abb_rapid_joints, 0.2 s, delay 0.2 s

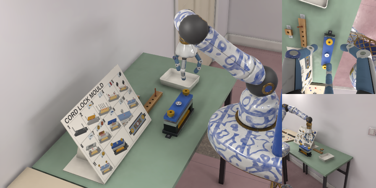R joints -41 47 -86 120 53 67 131, 409 -141 214, 1 0 -100, -94 34 -1, 69, tips 0 -43 147, 37 21 147, -37 21 147. Torso joints 583. Base. Camera -193 1316 1209, 41 -71 -57, -88 -46 -5
MoveAbsJ [-41.2,46.9,-85.6,120.1,52.8,66.6,130.8], vmax, fine, tool0;
g_MoveTo 69.5;
Set_thumb [0.0,-42.8,146.8];
Set_index [37.0,21.4,146.5];
Set_middle [-37.0,21.2,146.8];
Set_torso [583.4];
Set_base [0.0,0.0,0.0];

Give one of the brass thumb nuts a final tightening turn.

MoveAbsJ [-42.6,45.7,-88.3,118.4,50.1,69.2,132.4], vmax, fine, tool0;
g_MoveTo 69.9;
Set_thumb [0.0,-42.6,146.8];
Set_index [36.8,21.2,146.4];
Set_middle [-36.9,21.1,146.8];
